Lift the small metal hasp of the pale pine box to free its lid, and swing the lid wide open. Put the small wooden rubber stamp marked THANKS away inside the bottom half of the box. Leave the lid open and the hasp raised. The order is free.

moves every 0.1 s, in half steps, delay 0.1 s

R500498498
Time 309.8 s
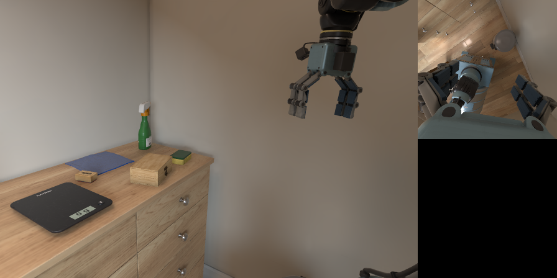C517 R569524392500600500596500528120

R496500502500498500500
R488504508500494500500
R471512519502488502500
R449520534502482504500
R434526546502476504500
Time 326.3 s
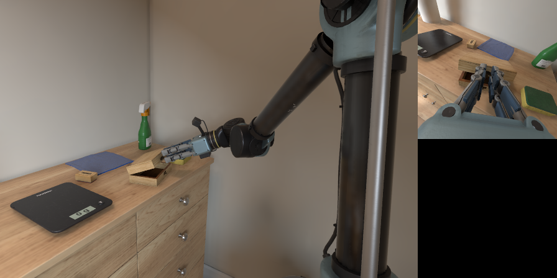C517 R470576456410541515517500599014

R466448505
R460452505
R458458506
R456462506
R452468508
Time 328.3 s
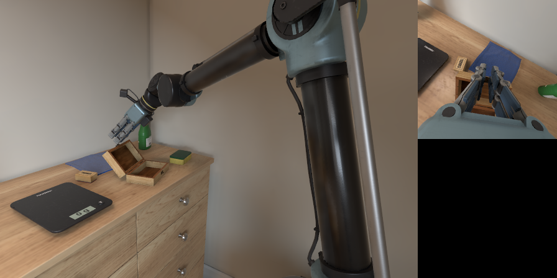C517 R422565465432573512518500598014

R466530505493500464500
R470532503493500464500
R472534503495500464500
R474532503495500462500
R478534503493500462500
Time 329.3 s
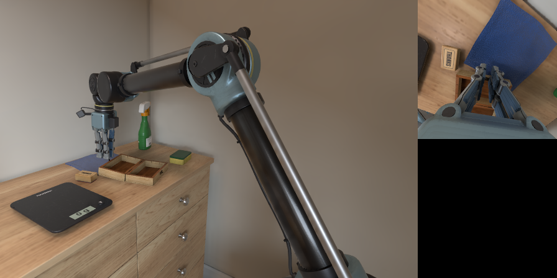C517 R408584467497600501518500598014

hold
R500496498500500500500
R500496498500500498500
R498500498498500492500
R496504500495500486500
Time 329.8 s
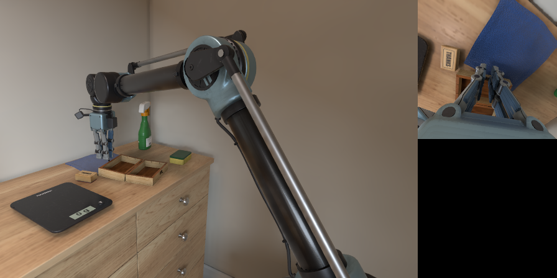C517 R408584467499600500518500598014

R494506500495500482500
R494506500497500480500
R494506498497500480500
R494506498497500484500
R492506500
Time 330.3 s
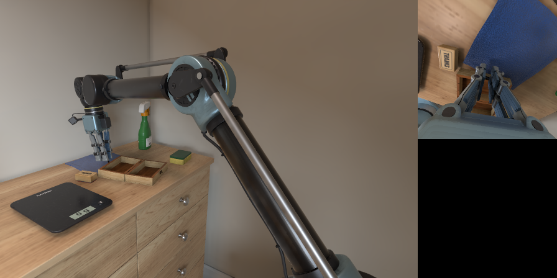C517 R406587468516599497518500598014

R490506500500500498500
R492504500
R494504500
R494506500
R494506498500500502500
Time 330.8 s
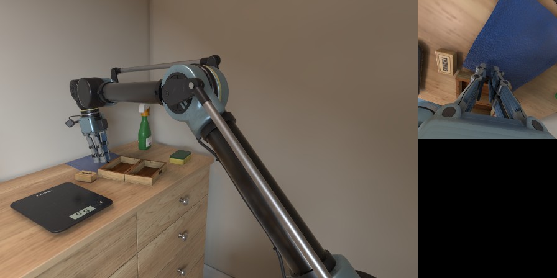C517 R404588468518598496518500598014

R496506498502500508500
R500506498503500514500
R502506498503500518500
R502504498503500518500
R502504498505500516500
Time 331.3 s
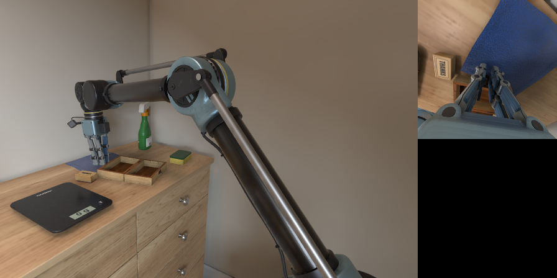C517 R404591468508600498518501598014

R504504498505500514500
hold
hold
hold
R500498498500500500514
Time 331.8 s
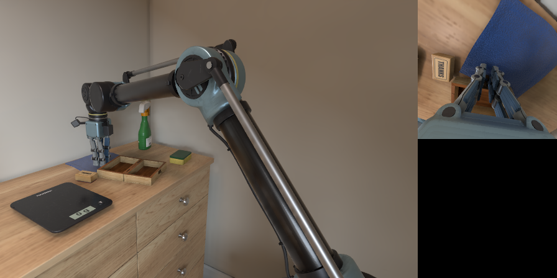C517 R404592468500600500518500598014

hold
hold
hold
R502496498500500500512
R502486498
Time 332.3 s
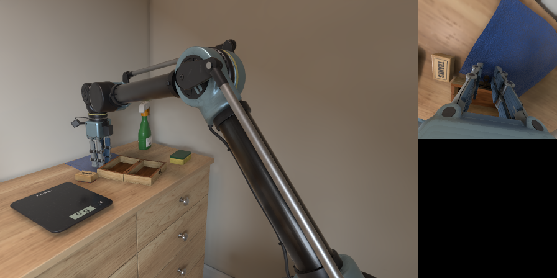C517 R404592468500600500518500598028

R500468498500500500518
R498446490500500502500
R497428478
R492434450500502504500
R487456422502502506500
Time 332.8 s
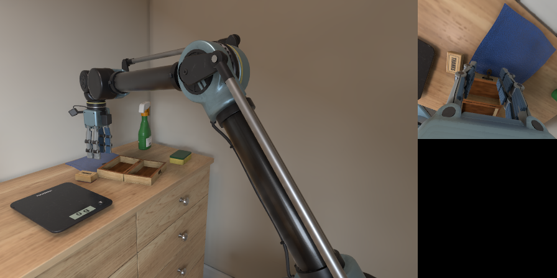C517 R404580465499600500518500598056

R485476410502502508500
R487486416502504508500
R490492434500504506500
R494494454
R497496476
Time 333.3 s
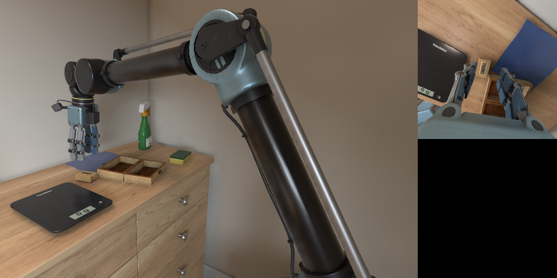C517 R400575445493600501521500598056

hold
hold
R500512498
R500528498
R498542498
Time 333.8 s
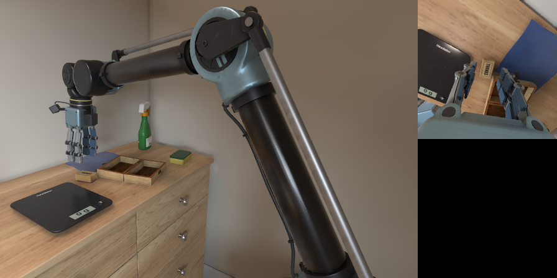C517 R400576443493600501521500598056

R496548500
R496550500
R498544498
R498532498
R498520498
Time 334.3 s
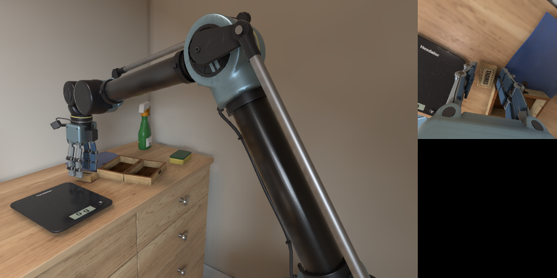C517 R399589443493600501521501598056

R500510498
hold
hold
R500496498502500502476
hold
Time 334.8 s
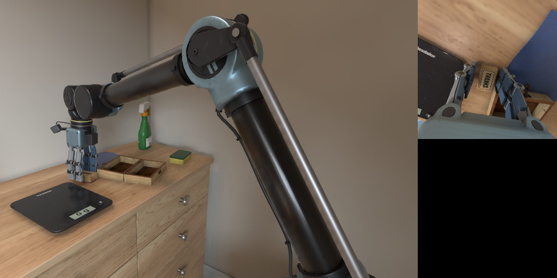C517 R399592443493600501521501598056

hold
hold
hold
hold
R500494500
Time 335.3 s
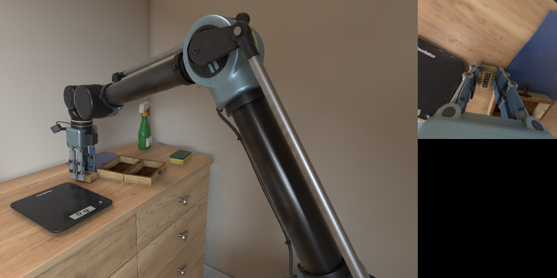C517 R399592443493600502521500598037

R500480500
R502460498500500500494
R512436500
R526424507500498500500
R557444518
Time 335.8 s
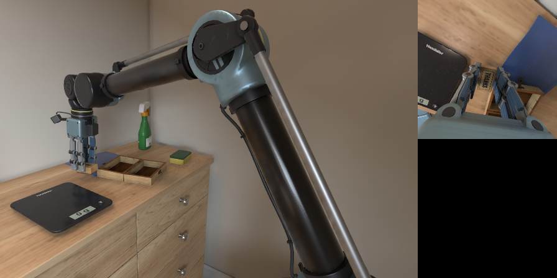C517 R400582444493600501521500598037

R585474527
R599490532500498500500
R599496532
R599498532
R599500532
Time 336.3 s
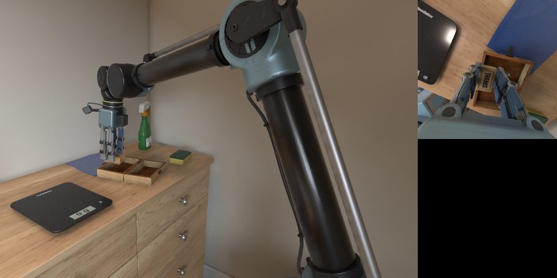C517 R424577452492600501519500598037

R595506531500498498500
R587512527
R565518522
R540518513
R518510505
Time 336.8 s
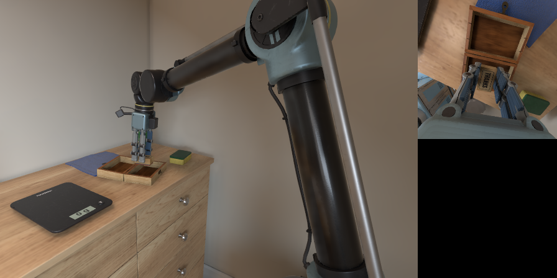C517 R446581460492600501518501598037

hold
R500498498
hold
R500500498
R500514498
R500530498
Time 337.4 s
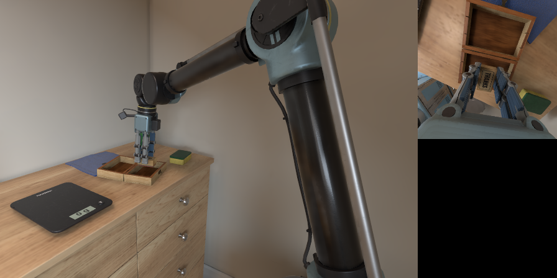C517 R447582460493600501518500598037

R502536500
R502532498
R500524498
R500514498
R500506498
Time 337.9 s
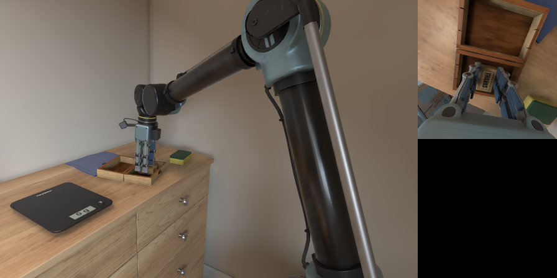C517 R447591460493600501518500598037

hold
hold
R500498498
hold
hold
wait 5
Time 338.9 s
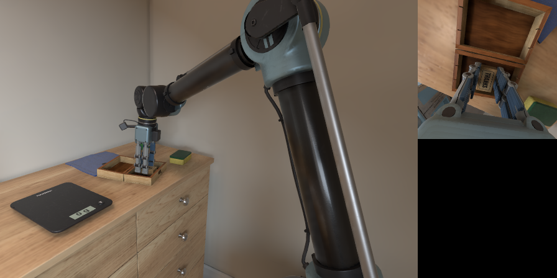C517 R447591460493600501518500598037

R500498498500500500519
hold
hold
hold
R502494498
R502482500
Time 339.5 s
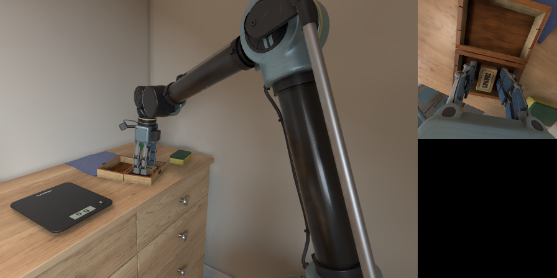C517 R447591460493600501518500598057

R502464500
R504440498
R510420496502500500500
R522410493
R528410491
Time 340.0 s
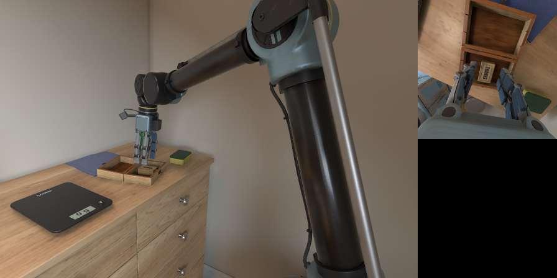C517 R448579460493600501518500598057

R530418491
R528430493
R522450495
R512468496
R506484498
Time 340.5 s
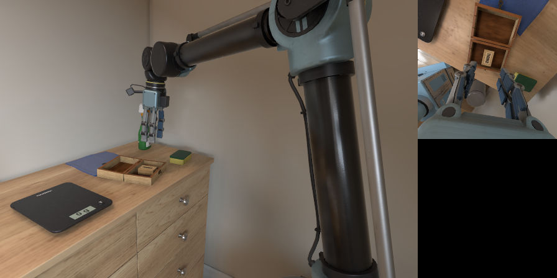C517 R455560459493600502518500598057

hold
R500498498
hold
hold
hold
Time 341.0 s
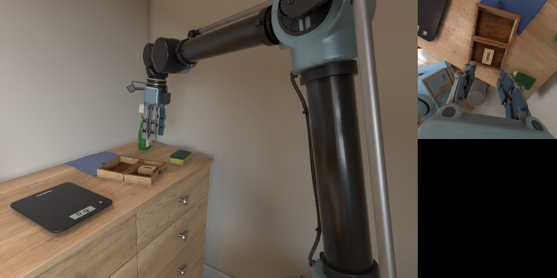C517 R456558459493600502518500598057

hold
hold
hold
hold
hold
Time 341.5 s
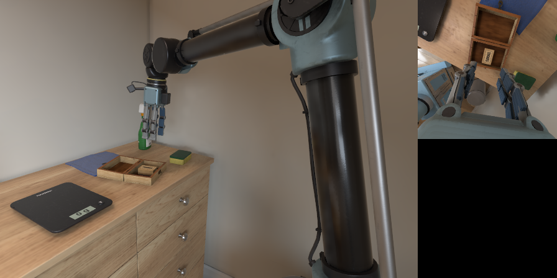C517 R456558459493600502518500598057

done
